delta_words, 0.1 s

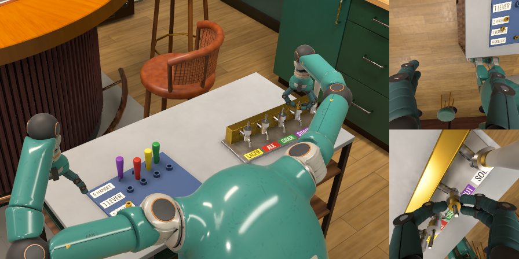R 450 1234 1717, 5 100 -3, 94 -6 -33, 21, tips 0 -20 129, 12 18 131, -12 18 131. L -322 1028 992, 1 100 0, 87 -1 50, 126, tips 0 75 145, 12 -74 147, -12 -74 147. Base. Camera 1335, 2 62 78, 100 -4 0

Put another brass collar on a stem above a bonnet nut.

R up 21 open 4t500497500i500504500m500504499
